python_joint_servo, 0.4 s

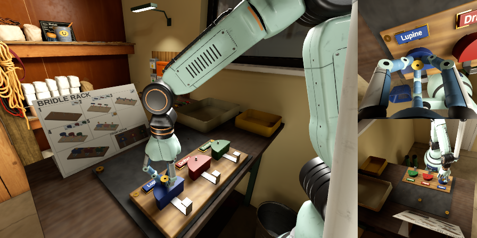R joints -40 2 120 -10 50 169, 284 233 89, 0 0 -100, -55 -84 0, 22, tips 0 -18 145, 16 9 146, -18 10 146. Torso joints 132. Base. Camera -48 410 446, 75 -52 -41, -56 -83 0
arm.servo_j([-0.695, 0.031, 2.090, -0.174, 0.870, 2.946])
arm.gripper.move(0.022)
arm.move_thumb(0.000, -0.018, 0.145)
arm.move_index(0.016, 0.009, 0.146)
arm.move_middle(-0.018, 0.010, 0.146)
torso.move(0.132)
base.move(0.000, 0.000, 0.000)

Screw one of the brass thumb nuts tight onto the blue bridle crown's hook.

arm.servo_j([-0.697, 0.028, 2.089, -0.174, 0.874, 2.621])
arm.gripper.move(0.027)
arm.move_thumb(0.000, -0.021, 0.146)
arm.move_index(0.019, 0.011, 0.146)
arm.move_middle(-0.021, 0.012, 0.147)
